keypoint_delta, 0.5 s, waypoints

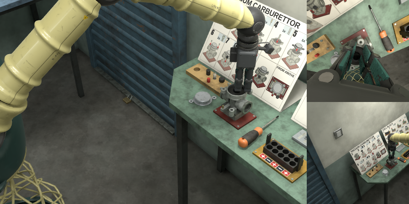R 244 911 1135, -1 100 0, -12 0 -99, 20. Camera 1051, -3 65 76, 100 5 0

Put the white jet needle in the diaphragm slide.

R495492518500499495501499504
